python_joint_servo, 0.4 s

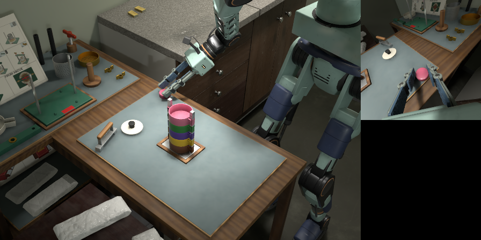R joints 12 83 -37 120 -20 -77 -143, 426 -347 47, 71 -30 -63, -39 -92 0, 38. Torso joints 397. Base. Camera 1164 635 955, -48 -59 -65, -78 63 0
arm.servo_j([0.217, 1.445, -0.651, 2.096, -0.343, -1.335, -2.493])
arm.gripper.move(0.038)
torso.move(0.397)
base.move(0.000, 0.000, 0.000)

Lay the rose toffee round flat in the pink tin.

arm.servo_j([0.194, 1.389, -0.681, 2.150, -0.380, -1.341, -2.482])
arm.gripper.move(0.036)
